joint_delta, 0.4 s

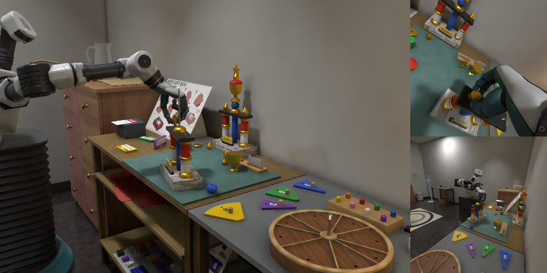R joints 20 104 89 88 -58 18, 517 -633 931, 1 -9 -100, 96 -28 3, 16, tips 15 30 124, 23 62 126, 6 58 125, -10 43 56, -22 42 51. Torso joints 128. Base. Camera -127 -1699 1210, 57 78 -27, 81 -59 0

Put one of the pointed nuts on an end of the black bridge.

R511473507474491507485t501510497i499492498m500497499r500500500l500500500 B500500500
